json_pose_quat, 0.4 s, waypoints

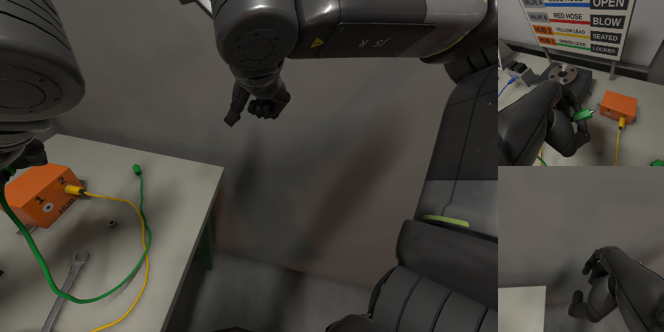R 440 -239 228, 29 11 -95, 35 -94 0, 18, tips 17 24 106, 17 70 108, 6 44 74, -10 40 66, -22 39 59. L 457 97 221, 49 -5 -87, -1 -100 5, 3, tips 17 -34 106, 18 -58 108, 7 -45 62, -10 -43 56, -22 -42 51. Base. Head -33 36. Camera 158 -49 432, 56 -44 -70, -54 -84 10
{"right": {"position": [0.440, -0.239, 0.228], "rotation": [0.028, -0.972, -0.174, -0.156], "gripper": 0.018, "thumb": [0.017, 0.024, 0.106], "index": [0.017, 0.070, 0.108], "middle": [0.006, 0.044, 0.074], "ring": [-0.010, 0.040, 0.066], "little": [-0.022, 0.039, 0.059]}, "left": {"position": [0.457, 0.097, 0.221], "rotation": [0.023, 0.967, 0.000, 0.253], "gripper": 0.003, "thumb": [0.017, -0.034, 0.106], "index": [0.018, -0.058, 0.108], "middle": [0.007, -0.045, 0.062], "ring": [-0.010, -0.043, 0.056], "little": [-0.022, -0.042, 0.051]}, "base": [0.000, 0.000, 0.000], "head": [-0.577, 0.627]}

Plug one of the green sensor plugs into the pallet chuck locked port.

{"right": {"position": [0.439, -0.239, 0.228], "thumb": [0.017, 0.023, 0.106], "index": [0.017, 0.069, 0.108], "little": [-0.021, 0.040, 0.059]}, "left": {"position": [0.430, 0.166, 0.155], "rotation": [-0.019, 0.971, 0.144, 0.192], "gripper": 0.000, "thumb": [0.019, -0.049, 0.097], "index": [0.022, -0.042, 0.099], "middle": [0.007, -0.045, 0.063], "little": [-0.021, -0.041, 0.051]}, "head": [-0.574, 0.627]}
